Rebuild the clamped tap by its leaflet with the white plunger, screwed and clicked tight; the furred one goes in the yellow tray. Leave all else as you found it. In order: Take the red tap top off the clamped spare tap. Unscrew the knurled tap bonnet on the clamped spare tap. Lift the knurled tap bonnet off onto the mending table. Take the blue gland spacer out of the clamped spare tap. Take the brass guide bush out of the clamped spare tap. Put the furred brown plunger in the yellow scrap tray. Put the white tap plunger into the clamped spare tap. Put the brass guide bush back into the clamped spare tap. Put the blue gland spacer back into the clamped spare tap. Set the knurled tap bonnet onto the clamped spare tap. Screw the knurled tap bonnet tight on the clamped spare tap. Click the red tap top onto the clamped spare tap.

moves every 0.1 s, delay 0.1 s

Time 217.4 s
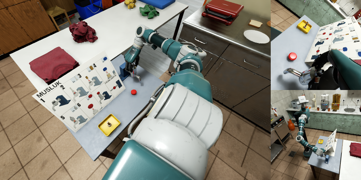C557 R498644386500600500418500442033t512520624i524568625m506568625r490540558l479539553e562580336 E443557

R500499496501544500500e534507474
R501499496501546500500t506516497i499493499r499501499l500501499
R502500496500546500500
R502500496500545501500
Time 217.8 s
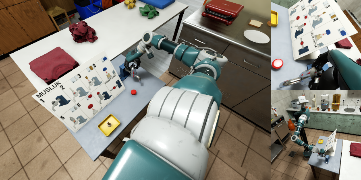C558 R498644386501600500400501503033t512520624i524568625m506568625r490541557l478541552e575581326 E443557

R501500495500544501500t507514498i499492498r500502499l500501499e516514477
R501500495500543500500e505534473
R501499495500545500500e497540474
R500500495501548500500t507512498i498490498m500490497e489537480
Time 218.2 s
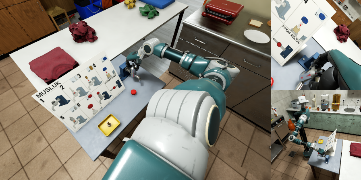C558 R498643386500600500417500555033t513521624i524570626m506570626r490543556l478542551e579587318 E443557

R500500495501550500500e481536486
R500499496500551500500i498488497
R500499496500550500500
R500499497500544500500
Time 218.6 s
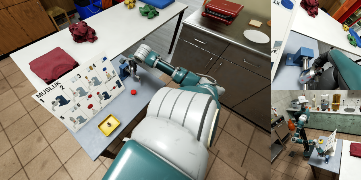C557 R498644386499600500482500598033t516522624i523571626m506570626r490543556l478542551e568606311 E443557

R499499497500534500500
R499498497500518499500
R499498497500506499500
Rt501512498
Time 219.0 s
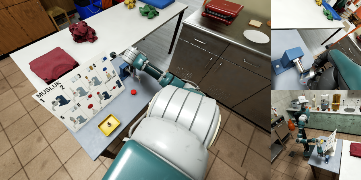C557 R499644386500600500521500598033t517522624i523571626m506569626r490543556l478542551e560611312 E443557

hold
Rt501518496i499485496m500488496r500500501l500500501
Rt502529491i498480494m499483493
R499498497500502500500t503533489i498478493m499481492
R499498497500509500500
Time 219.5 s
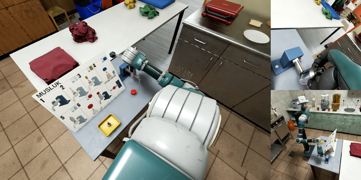C557 R498644386500600500523500597032t516522624i524570626m506568625r490543557l478542551e559611313 E443557

R499498497500516500500r500500499
R499498497500519500500t503532489
R499498498500519500500l501500499e481506505
R500498498500519500500
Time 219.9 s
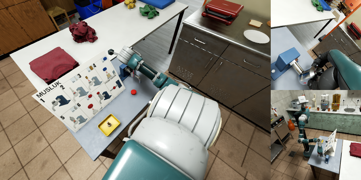C557 R499644386500600500546500589032t516522624i525570626m505568625r490543556l478542551e552614314 E443557

R500498498500518500500
R500498498500514500500
R500498498500510500500
R501498498500508500500
